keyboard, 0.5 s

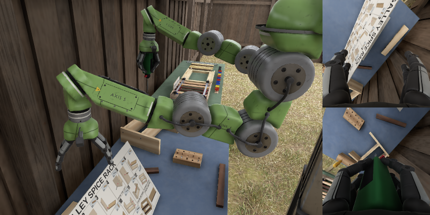R -60 310 1086, -4 100 2, -92 -3 -39, 18, tips 20 -16 144, 18 18 145, -18 18 145, -18 -18 145. L -222 443 534, -3 100 2, -97 -3 -25, 126, tips 18 74 147, 18 -74 147, -18 -74 147, -18 74 147. Base. Camera 790, 1 43 90, 100 -3 0

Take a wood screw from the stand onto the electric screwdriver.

R> d10 f59 s11 i2 q3 x15 L> x1
